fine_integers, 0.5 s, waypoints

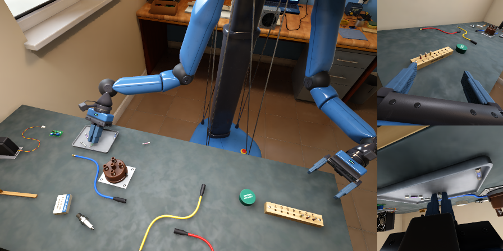R 295 -713 24, 60 -38 -70, 53 85 0, 9. L 612 110 76, 36 -87 -34, -92 -38 0, 94. Base. Camera 849 -411 708, -65 11 -75, 14 99 3
29538,-71321,2364,6522,22719,-2774,929,61209,10976,7555,17913,-11966,12525,9400,0,0,0

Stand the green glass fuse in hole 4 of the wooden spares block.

29626,-71253,4226,6371,22745,-2849,629,61207,10971,7556,17913,-11967,12525,9400,-5,-7,1
